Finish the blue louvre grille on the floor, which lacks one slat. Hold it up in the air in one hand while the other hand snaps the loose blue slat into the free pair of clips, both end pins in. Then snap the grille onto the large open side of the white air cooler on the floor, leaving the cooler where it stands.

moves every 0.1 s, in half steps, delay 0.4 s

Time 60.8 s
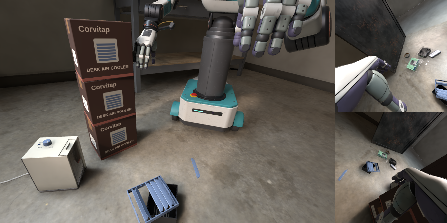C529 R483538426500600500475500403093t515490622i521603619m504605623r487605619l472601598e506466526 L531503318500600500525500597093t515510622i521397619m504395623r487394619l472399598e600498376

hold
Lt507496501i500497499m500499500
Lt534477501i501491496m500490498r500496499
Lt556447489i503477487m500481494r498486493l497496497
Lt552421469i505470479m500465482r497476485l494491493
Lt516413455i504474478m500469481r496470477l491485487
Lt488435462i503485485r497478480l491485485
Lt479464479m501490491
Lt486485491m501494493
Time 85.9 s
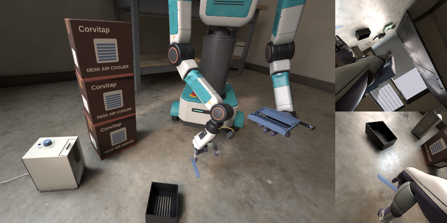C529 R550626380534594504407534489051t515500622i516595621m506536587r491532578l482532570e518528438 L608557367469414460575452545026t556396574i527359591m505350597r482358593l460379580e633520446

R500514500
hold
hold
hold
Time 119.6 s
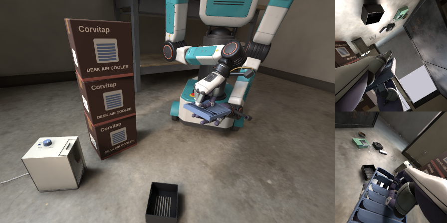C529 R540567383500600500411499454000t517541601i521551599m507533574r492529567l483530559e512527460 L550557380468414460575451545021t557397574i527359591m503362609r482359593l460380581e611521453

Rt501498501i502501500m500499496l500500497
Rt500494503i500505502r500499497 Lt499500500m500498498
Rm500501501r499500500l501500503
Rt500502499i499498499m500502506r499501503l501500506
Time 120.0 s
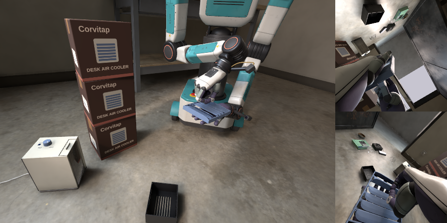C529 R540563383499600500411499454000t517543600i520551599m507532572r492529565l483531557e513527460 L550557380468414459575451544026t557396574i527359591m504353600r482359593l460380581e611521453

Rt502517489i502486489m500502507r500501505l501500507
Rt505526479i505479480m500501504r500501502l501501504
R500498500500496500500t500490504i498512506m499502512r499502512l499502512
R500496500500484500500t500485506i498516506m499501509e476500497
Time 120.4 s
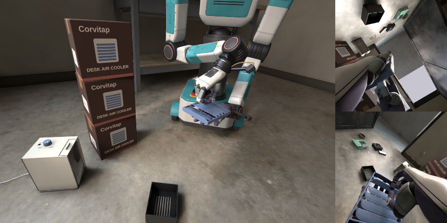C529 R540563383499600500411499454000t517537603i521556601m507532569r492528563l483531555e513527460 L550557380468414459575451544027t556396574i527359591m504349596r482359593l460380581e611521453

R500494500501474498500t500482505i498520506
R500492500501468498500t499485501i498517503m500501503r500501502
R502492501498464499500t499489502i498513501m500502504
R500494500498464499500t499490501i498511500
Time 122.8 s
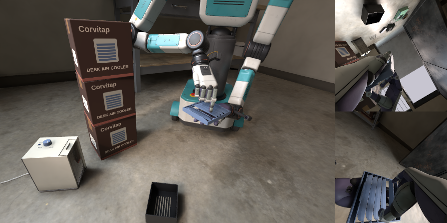C529 R540561383501600501524501403050t515500622i515594621m506536587r491532578l482532570e463513451 L550557380468414459575451544027t556396574i527359591m504349596r482359593l460380581e611521453

R500500500501476498500
R500500500501482498500
R500500500500488500500
hold
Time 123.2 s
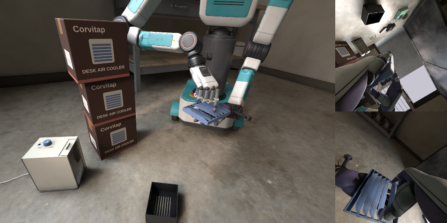C529 R540562383502600502549500413050t515500622i515594621m506536587r491532578l482532570e455508444 L550557380468414459575451544027t556396574i527359591m504349596r482359593l460380581e611521453

hold
hold
Re505504507
Re516514527
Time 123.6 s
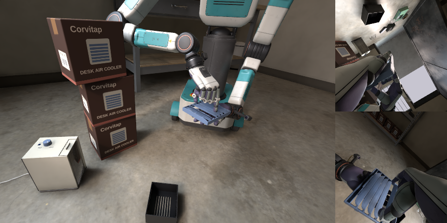C529 R540562383502600502561501421050t515500622i515594621m506536587r491532578l482532570e452505440 L550557380468414459575451544027t556396574i527359591m504349596r482359593l460380581e611521453

Re527522542
R502500501e533526547
Re537526549
Re542526550
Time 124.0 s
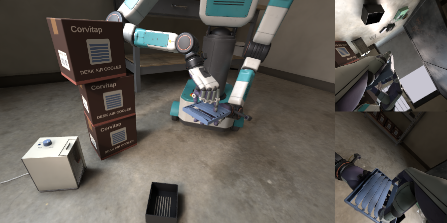C529 R540562383502600502561501421050t515500622i515594621m506536587r491532578l482532570e452505441 L550557380468414459575451544027t556396574i527359591m504349596r482359593l460380581e611521453

Re546524548
Re541520541
hold
hold
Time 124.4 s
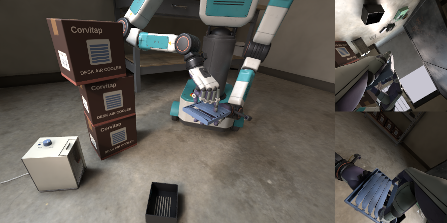C529 R540562383502600502561501421050t515500622i515594621m506536587r491532578l482532570e459511451 L550557380468414459575451544027t556396574i527359591m504349596r482359593l460380581e611521453

hold
hold
R501506498
R501512498502498501500
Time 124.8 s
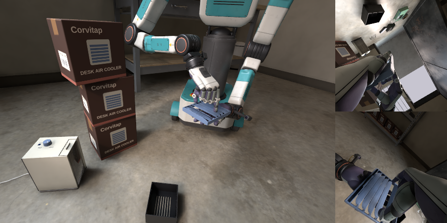C529 R540562383502600502561501421050t515500622i515594621m506536587r491532578l482532570e466514459 L550557380468414459575451544027t556396574i527359591m504349596r482359593l460380581e611521453

R501514498
R500512500
R500508500
hold
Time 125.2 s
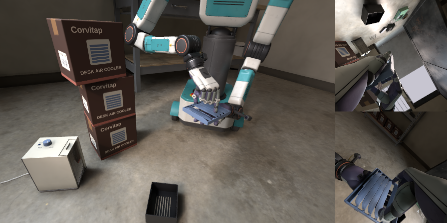C529 R540563382502600503562501421050t515500622i515594621m506536587r491532578l482532570e467515458 L550557380468414459575451544027t556396574i527359591m504349596r482359593l460380581e611521453

hold
hold
Lm501500500
Rt500499500 Lm501501500
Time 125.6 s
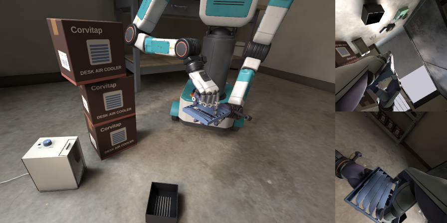C529 R540565382501600503562502422050t515500622i515594621m506536587r491532578l482532570e467515458 L550558380468414459575451544027t556396574i527359591m504349595r482359593l460379581e611521453

R500502500
hold
R500502500i500501500 Lm500502502
R500502500 Lm500505505l499501500
Lm499505506
R499502502
R499504502t500503500i501499500 Lm499503504
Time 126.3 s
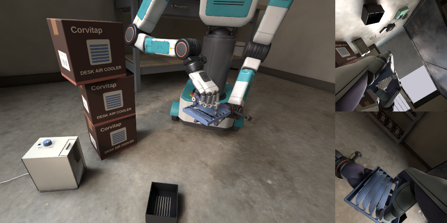C529 R540566382501600503562502422051t515500622i515594621m506536587r491532578l482532570e467515458 L550558380468414459575451544027t556396574i527359591m505349594r482359593l461379581e611521453

R500504500501502498500t500512501i500490502m500499497r500499497l501500499 Lm499502503l500500501
R500502500t501521499i501481502m500498496r500499496l502499496 Lt499500500l500498498
R499502502500502500500t500517500i500483502m500498496r500499496 Ll500499500
Rt500506500i500493501m500498496r500499496l502499496 Lt501500500m499503504l501501502
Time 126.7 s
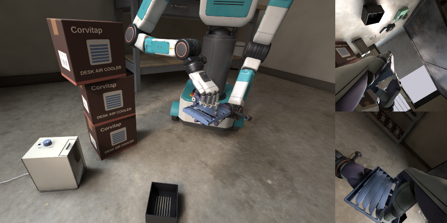C529 R540566382501600503562501422051t515499622i515595621m506536587r491532578l482532570e467515458 L550558380468414460575451545027t556396574i527359591m505350596r482359593l460380580e611521453

R500504503500502500500t500496501i500503500m501498496r500499496l501499496 Lt502501500
R499504502502504501500t500492500i500507499m501499496r500499496l501499496 Lm499504505l501500500
Rt500491500i500508499m500499496r500499496 Lt499500501m499504506
R502504501500502500500t500492500i500507499m500500497r500499496l500501499 Ll500501500
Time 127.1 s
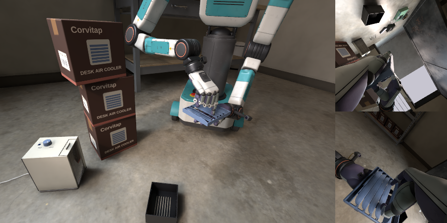C529 R540566382502600503561501421027t515516622i516581623m506534583r491531575l483531566e467515459 L550558380467415460575451544027t555396574i527359591m504349595r482359593l460378579e611521453

R502502501500502500500t500493500i500506499m500501499r500500497l500501501 Lt502500500m499505506l499500500
Rm500501501r500501500l500501503 Lt499499500
Rt500496500i500504499m500501503r500501502l500501504 Lm499506506l500501501
Rm500501504l500501504 Lt498499500m499504505
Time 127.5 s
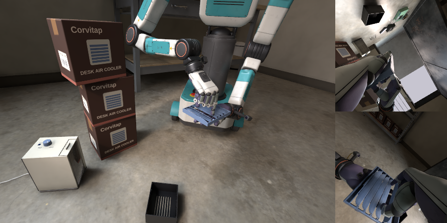C529 R540566382502600503559502420035t515509622i516586623m507533578r492529571l483530562e468515459 L550558380467415460575451545028t556397574i527359591m504349595r482359593l461379580e611521453

Rt500498500m500501504r500500502l500500504
Rl500500503
Rt500499500m500501502r500500501l500500503 Lt499500500m499505506
Lt501500500m499506506
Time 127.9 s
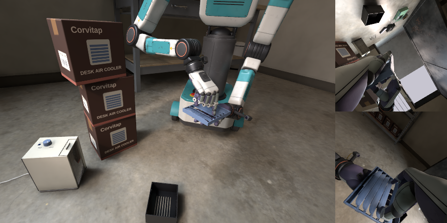C529 R540565382502600503559501419043t515504622i516590622m507534579r492530572l483531564e468515459 L550558380467415460575451545027t556396574i527359591m504350597r482359593l460379581e611521453

R499504502500502500500i500502500m500501501r500500501 Lt499500500m499506506
Rm500500501
R500504500500502500500 Lm499503503
R500504500500504500500l500501501
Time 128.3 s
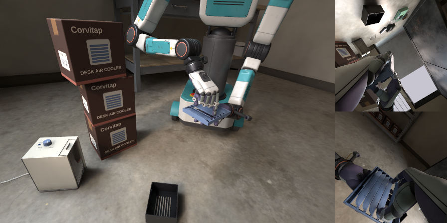C529 R540565382502600503559501419046t515502622i516592622m507535582r492530574l482531566e468515459 L550558380467415460575450545026t555396574i527359591m504350597r482359593l460380581e611521453

hold
R502502501502504501500 Lt499500500
Rm500500501
R499504502500504500500 Lt501500500
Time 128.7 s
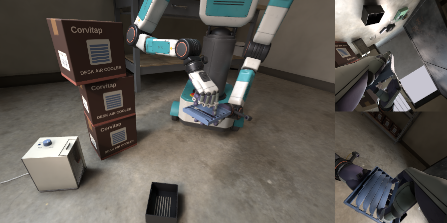C529 R540566382502600503558501419047t515501622i516592622m507535584r492530576l482531567e468515460 L550558380467415460575450545026t554396574i527359591m505351598r482359593l460380581e611521453

Lt502500500
R500504500500504500500
Lm499504505
R499504502500504500500
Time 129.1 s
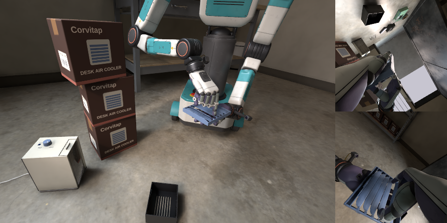C529 R540566382502600504556502417048t514501622i516593622m507535584r492530576l482532568e470516461 L550558380467414460575451545026t553396574i527359591m505350597r482359593l460380581e611521453

Lt501501500
hold
Lt500501500
Lt499500500
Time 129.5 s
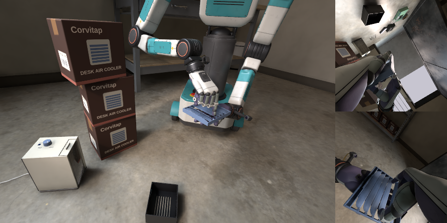C529 R540566382503600503554501416048t514501622i516593622m507535585r492530576l482532568e470516461 L550558380467414460575451545027t556396574i527359591m505350596r482359593l460380581e611521453

Lt502500500
R500506500 Lt503501500m499505506
R500512500 Lt501500500
R502516501 Lt498499500
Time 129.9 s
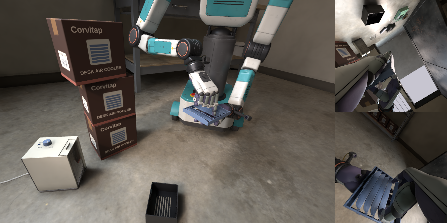C529 R540566382503600503553501415048t514501622i516593622m507535585r492530576l482532568e470516462 L550558380467414460575451545027t556397574i527359591m504350596r482359593l460380581e611521453

R500518503500502503500 Lt499499500
R500520503 Lt497499500m498507508
R500520503 Ll499501501
R497520503 Lt499500500m498509510r500501501l500503504
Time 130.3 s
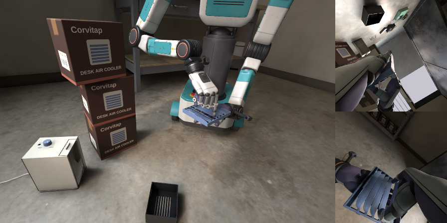C529 R540567382503600503553501415048t514501622i516593622m507535585r492530576l482532568e471516462 L550558380467415460574450545028t558397574i527359591m505349595r482359593l461379580e611521453

R497520503 Lt497499500m498510511r500501501
R497522503502502501500 Lt497499500r500501500l500504505
R499522504 Lt499500500l499503504
R499524504 Lr500501501
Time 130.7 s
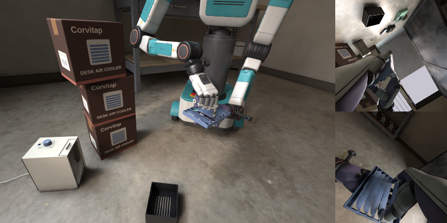C529 R541568382502600503552501415048t514500622i516592622m507535585r492530576l482532568e472517462 L551559380466415460574449545029t556396574i527359591m505347592r482358592l460378578e611522453

Lt501500500r499500500l499504505
R498524506500502500500 Lt502500500m497511513r499499500l499505506
Lt501500500r499501501
R498524506502502501500 Lm497512514r499502503l499505507
